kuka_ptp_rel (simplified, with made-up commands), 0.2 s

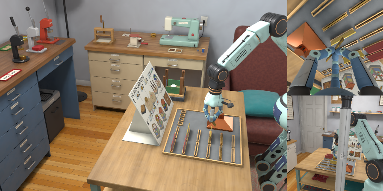R joints -34 39 86 -4 51 11, 467 321 961, 0 1 -100, 91 42 1, 0, tips 0 -10 147, 4 5 145, -7 5 144. Torso joints 306. Base. Camera 560 1626 1780, 17 -86 -48, -98 -19 0

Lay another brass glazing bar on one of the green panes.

PTP_REL {A1 5.42, A2 -1.22, A3 -0.66, A4 0.70, A5 1.25, A6 -14.57}
GRIP(0.0)
